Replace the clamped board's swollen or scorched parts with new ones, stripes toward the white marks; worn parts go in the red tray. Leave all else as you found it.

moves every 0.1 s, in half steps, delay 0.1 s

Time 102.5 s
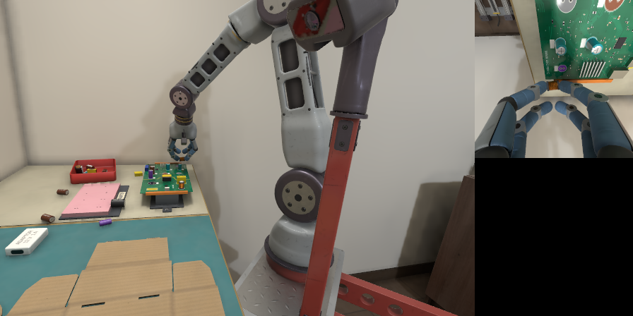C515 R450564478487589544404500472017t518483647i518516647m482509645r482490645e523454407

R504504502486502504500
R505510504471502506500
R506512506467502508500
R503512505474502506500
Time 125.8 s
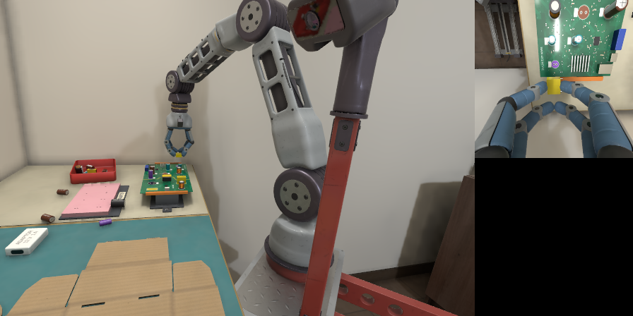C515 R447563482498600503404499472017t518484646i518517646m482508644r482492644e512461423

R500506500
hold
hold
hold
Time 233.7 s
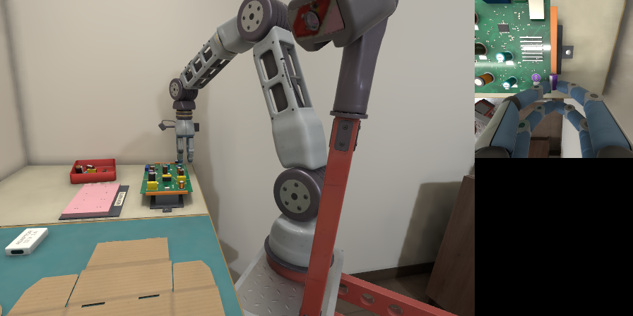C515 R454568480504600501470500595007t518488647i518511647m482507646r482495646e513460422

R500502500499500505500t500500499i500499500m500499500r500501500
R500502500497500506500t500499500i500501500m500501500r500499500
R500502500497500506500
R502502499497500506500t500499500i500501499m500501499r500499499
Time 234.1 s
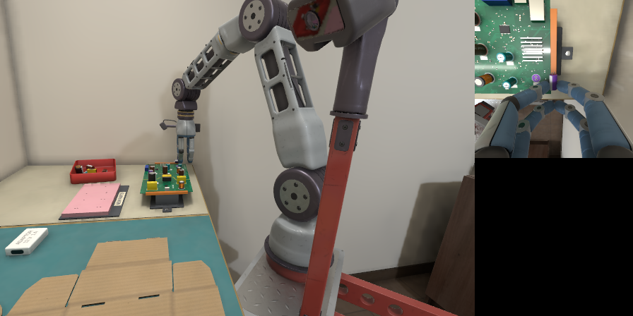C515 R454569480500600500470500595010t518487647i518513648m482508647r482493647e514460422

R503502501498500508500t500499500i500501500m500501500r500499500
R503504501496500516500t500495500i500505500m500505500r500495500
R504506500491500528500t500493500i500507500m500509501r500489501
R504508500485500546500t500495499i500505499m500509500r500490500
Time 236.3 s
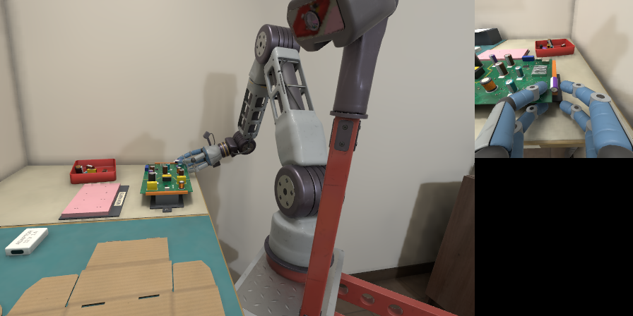C515 R453575478411537475473500596017t518484646i518517646m482516646r482483647e525469449

Rt500505500i500496500m500496500r500505500
Rt500504500i500496500m500496500r500505500
Rt500505500i500496500m500496500r500505500
Rt500499500i500501500m500496500r500505500
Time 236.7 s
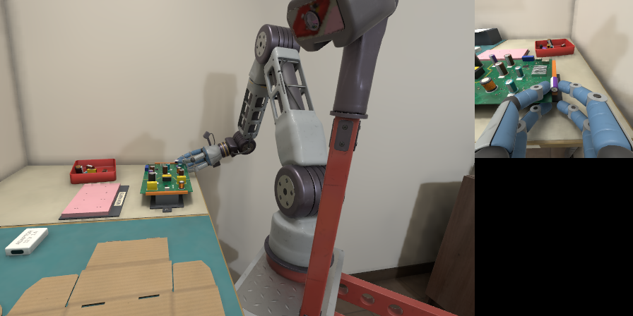C515 R453575478411537475473500596010t518488647i518514647m482512646r482489647e525469449

Rm500496501r500505500
Rm500496500r500505500
Rm500495500
Rt500504498i500495498m500497498r500503498
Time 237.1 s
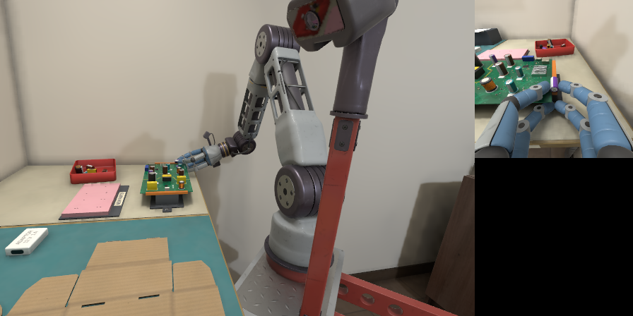C515 R453575478411537475473500596012t518487647i518515647m482508647r482494647e525469449

Rt500507498i500490497m500492496r500508496
Rt500503500i500497500m500496499r500502499
Rt500502499i500497499m500495498r500505498
Rt500505497i500492496m500490496r500510496
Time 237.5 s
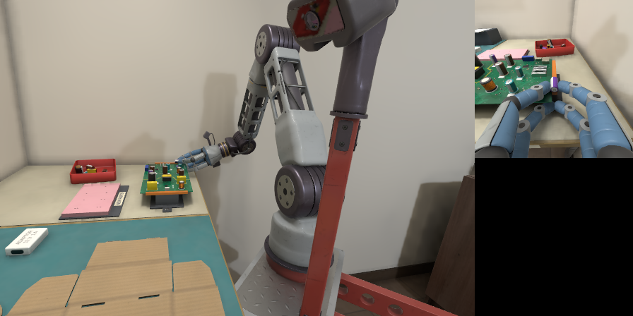C515 R453575478411537475473500596009t518489647i518514647m482507647r482494647e525469449

Rt500506497i500490496m500489495r500511495
Rr500511495
hold
hold
R512492505t500510496i500485494m500483492r500517492
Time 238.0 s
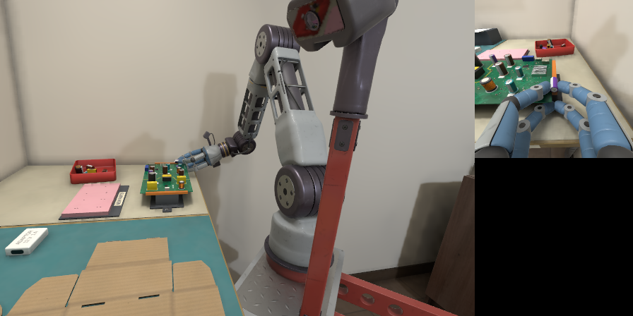C515 R453575478411537475473500596008t518489646i518513646m482507646r482495646e525469449

R526484508t500516492i500478489m500476486r500524486
R533480509502500496500
R535480508505502488500i500478489m500476486r500524486
R526472505513504474500
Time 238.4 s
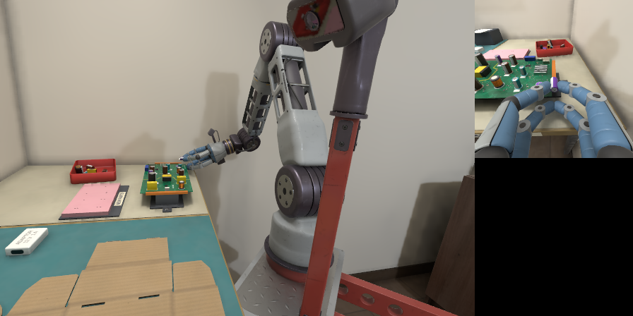C515 R458572480411540475473499596006t518490646i518512646m482506646r482496646e528468447

R517466502521504465500
R509466499528500465500
R502474499532494472500
R494484497543478482500
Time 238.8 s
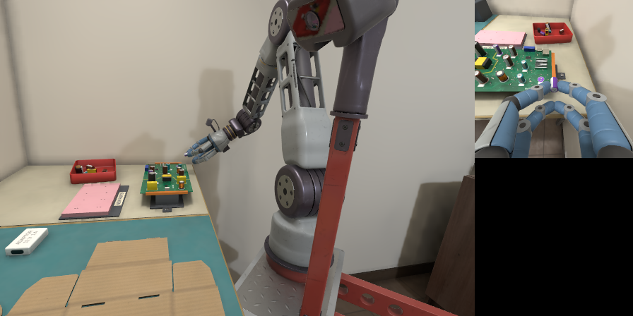C515 R462566481423562485473490596006t518490646i518512646m482506646r482496646e532459431

R486490492556462488500
R481492488567448488500
R476490484575436486500
R475492485577430485500
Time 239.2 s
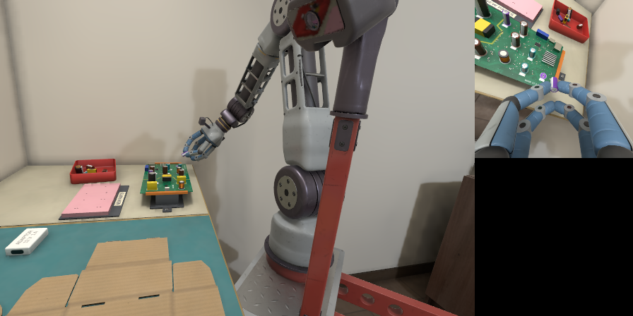C515 R459564479433574493445457571006t518490646i518512646m482506646r482496646e532455421

R476492484573426483500
R478492485571424479500
R476490486567422477500
R476490486564420474500
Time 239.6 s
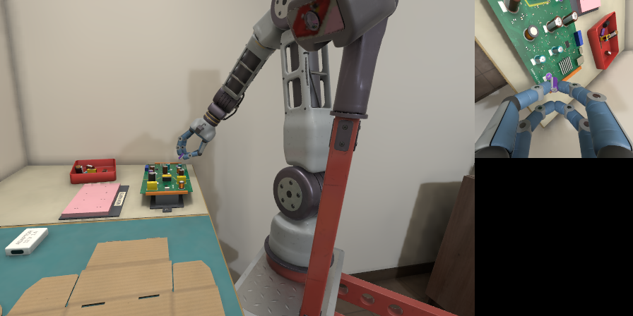C515 R454562476446584502416445502006t518490646i518512646m482506646r482496646e532453413

R476492486561420473500
R478492485555422472500
R480494486547428473500
R483494491537440476500
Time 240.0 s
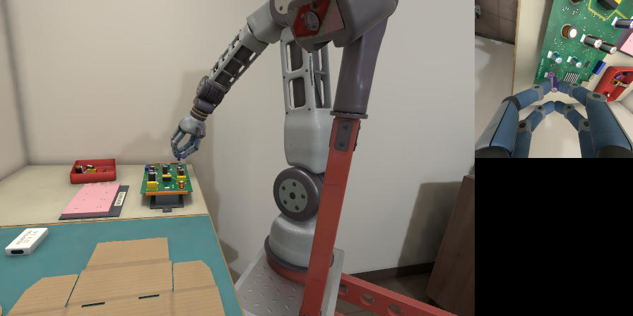C515 R449560473459590512427476436006t518490646i518512646m482506646r482496646e530453408

R487496494527452479500
R491498493519468484500
R495500496511480491500
R497498499505490497500
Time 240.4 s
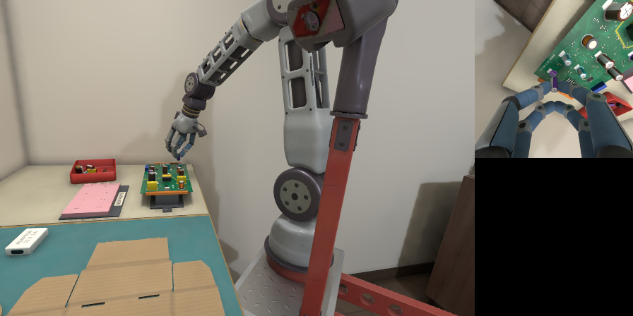C515 R447560472467593518449498414006t518490646i518512646m482506646r482496646e529453407

hold
hold
R500500500500500500500
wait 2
R500510500499500498500
R502518499
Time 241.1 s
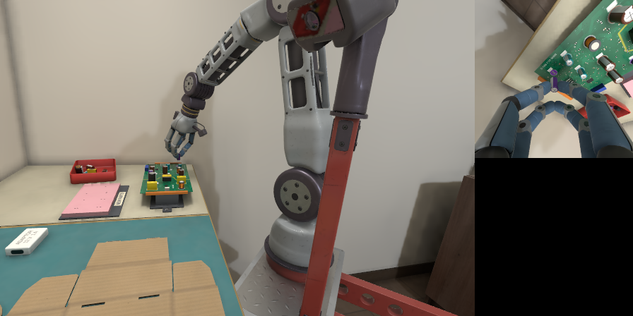C515 R447560472467593518452500412006t518490646i518512646m482506646r482496646e528453407

R502520499499500498500
R500514500
R498512501
R497508502
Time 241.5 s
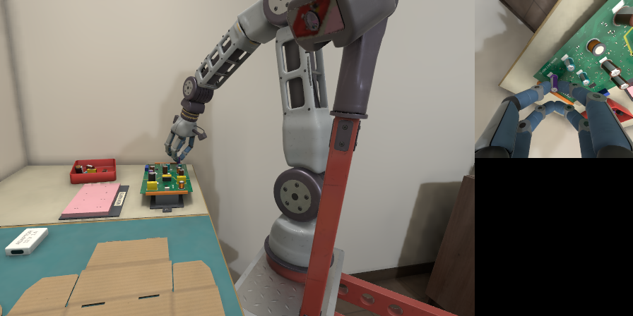C515 R447563472468593517452500412006t518490646i518512646m482506646r482496646e527453408

hold
hold
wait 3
R498502501
hold
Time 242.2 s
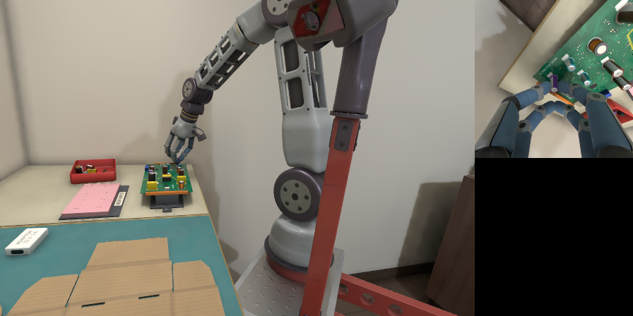C515 R446564472468593517452500412006t518490646i518512646m482506646r482496646e526453409

R498504501
R498502501
R498504501
hold
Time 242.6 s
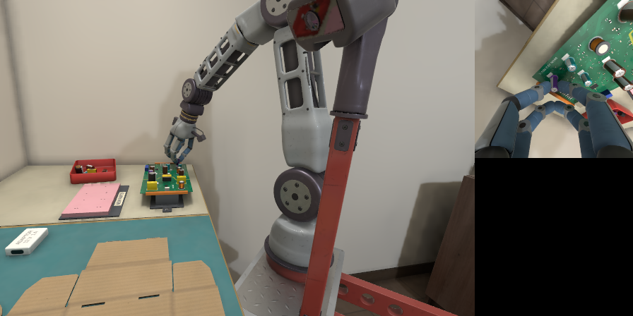C515 R446565472468593517452500412006t518490646i518512646m482506646r482496646e525454409

R500502500
hold
hold
R500504500
R500506500
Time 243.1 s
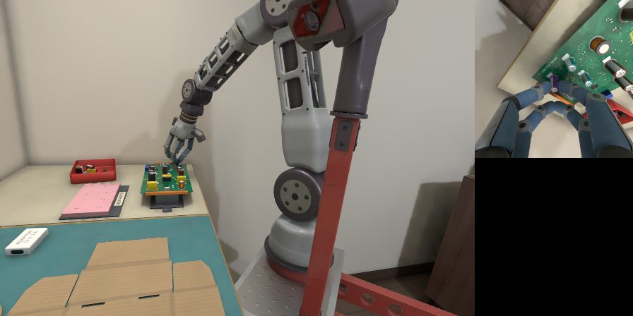C515 R446565472468593517452500412006t518490646i518512646m482506646r482496646e525454410

R498508501
R498510501
R498510501
R498512501
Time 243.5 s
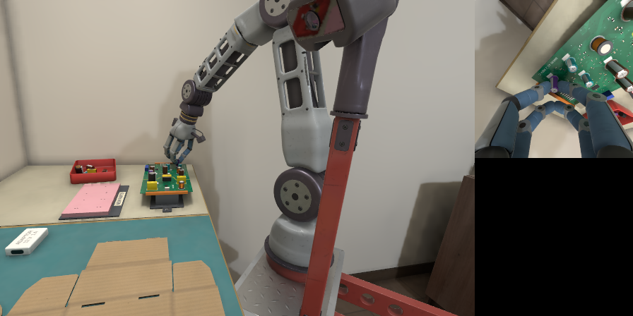C515 R446566473468593517452500412006t518490645i518512645m482506646r482496646e525454410

hold
hold
hold
R500504500
R500498500
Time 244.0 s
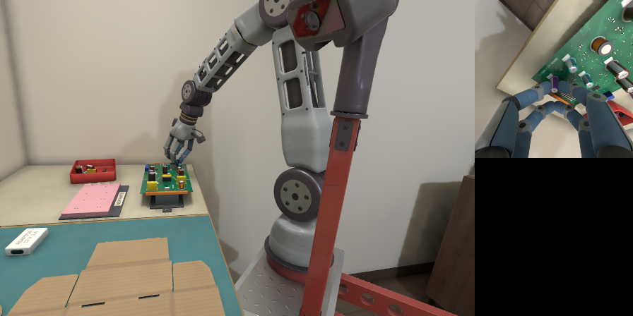C515 R446566473468593517452500412006t518490645i518512645m482506646r482496646e525454410

hold
R500500500500500500500
hold
hold
hold
R500498500
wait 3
Rt500508497i500488495m500487494r500513494
Rt500501500i500499500m500499500r500501500
Rt500499500i500501500m500501500r500499500
hold
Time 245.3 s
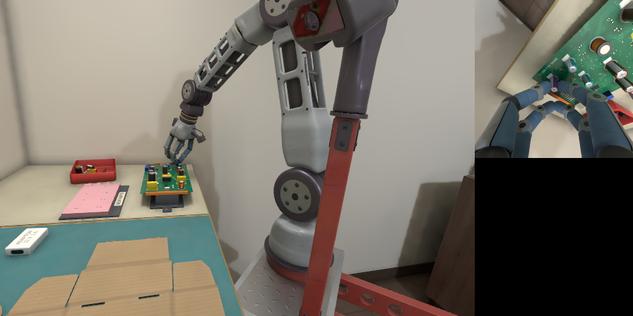C515 R446566472468593517452500412008t518489646i518513646m482507647r482495647e525454410

Rt500499499i500500499m500500499r500500499
Ri500501499m500501499r500499499
Rt500495500i500505500m500504500r500496500
Rt500494500i500507500m500509500r500491500
Rt500494501i500505501r500490501
Rt500498501i500502501r500492500
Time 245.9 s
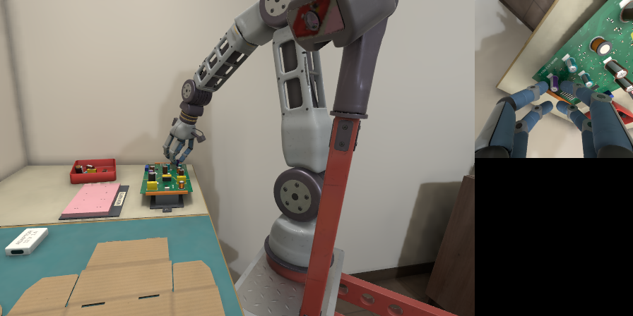C515 R446565473468593517452500412020t518483646i518519646m482513646r482489646e525454410

R500490500i500499501
R500472500i500498500
R503448494498500497500t500497500i500501500m500504500r500496500
R511428484495500491500i500501500
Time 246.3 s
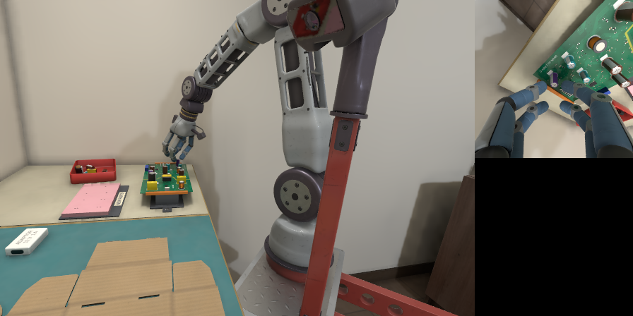C515 R446562472469593517452500412021t518482647i518519647m482517646r482483646e526453409

R521414472491500484500t500497500i500502500m500504500r500496500
R531406461488500479500t500495500i500505500m500506500r500494500
R535404456485500474500t500497500i500503500m500503500r500497500
R535406454485500474500t500495500i500506500m500506500r500494500
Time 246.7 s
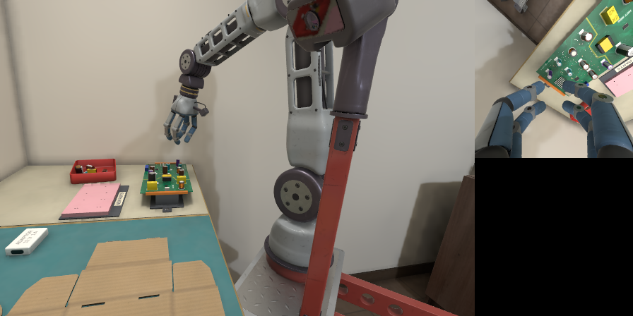C515 R451543466480597511452500413029t518477647i518522647m482523646r482478646e533452403

R531416458488500475500t500498500i500502500m500502500r500498500
R526430466490498478500t500495500i500505500m500505500r500495500
R520448474491498484500t500498500i500502500m500502500r500498500
R513466483494500490500t500495500i500505500m500505500r500495500
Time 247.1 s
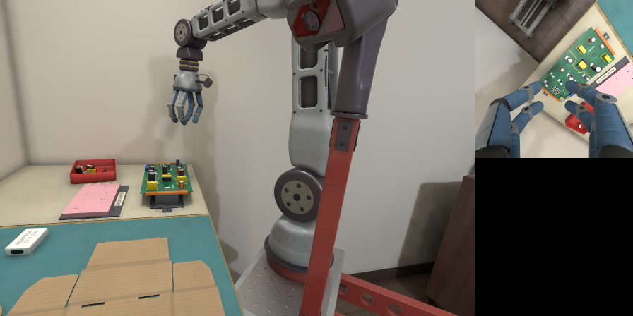C515 R458527457496600503452500412038t518473647i518527647m482527646r482473647e536451399

R506482490496500493500t500493500i500507500m500507500r500492500
R501494495t500490500i500510500m500510500r500490500
hold
R500500500
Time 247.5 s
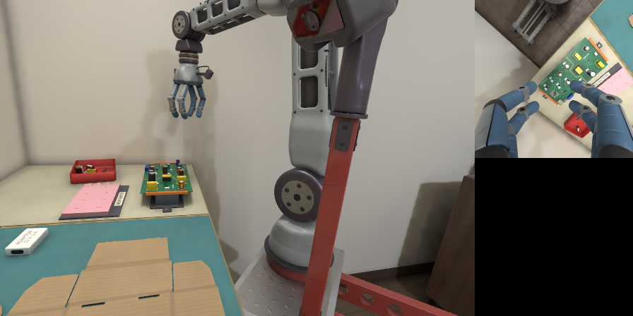C515 R460523455500600500452500412054t518464647i518534647m482534646r482465647e536451399

hold
hold
hold
hold
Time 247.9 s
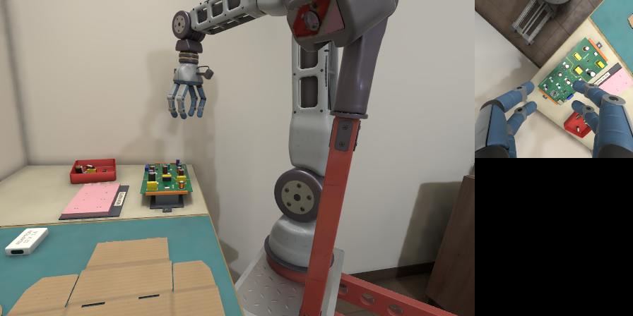C515 R460523455500600500452500412060t518462647i518538647m482538646r482463647e536451399

hold
hold
hold
hold
